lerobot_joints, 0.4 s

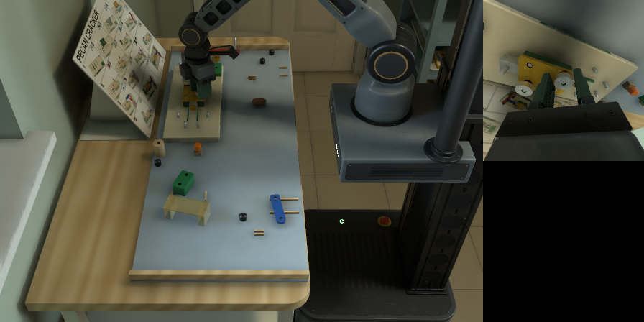R joints 12 39 96 0 45 135, 538 -97 81, 0 0 -100, -54 84 0, 35. Torso joints 518. Base. Camera 375 1151 1025, 3 -71 -70, -100 -2 -2
{"j1.pos": 11.6, "j2.pos": 39.2, "j3.pos": 96.0, "j4.pos": 0.3, "j5.pos": 45.1, "j6.pos": 135.3, "grip.pos": 37, "t1.pos": 518.0, "forward.pos": 0.0, "left.pos": 0.0, "turn_left.pos": 0.0}

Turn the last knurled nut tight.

{"j1.pos": 11.6, "j2.pos": 39.2, "j3.pos": 96.1, "j4.pos": 0.5, "j5.pos": 44.8, "j6.pos": 85.5, "grip.pos": 37, "t1.pos": 518.0, "forward.pos": 0.0, "left.pos": 0.0, "turn_left.pos": 0.0}
